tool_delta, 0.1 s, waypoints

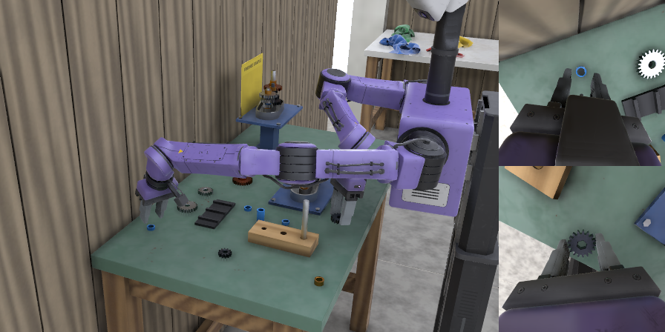R 258 749 1328, -11 99 -4, -31 0 95, 46. L -242 757 1328, -22 93 28, 78 0 62, 36. Base. Camera 807, 1 42 91, 100 -2 0

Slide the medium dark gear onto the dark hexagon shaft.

R504513470496500533495 L500500500500500500500
